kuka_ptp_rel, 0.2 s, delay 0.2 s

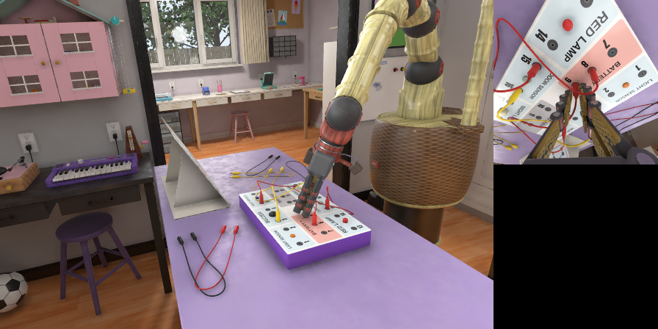R joints -42 39 30 65 -29 42 94, 632 424 80, 30 -15 -94, 51 86 2, 15. Torso joints 262. Base. Camera 847 1168 490, -8 -94 -34, -99 11 -6

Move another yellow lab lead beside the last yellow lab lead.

PTP_REL {A1 -0.03, A2 -0.14, A3 -0.15, A4 0.27, A5 0.00, A6 0.03, A7 0.02}
GRIP(21.4)
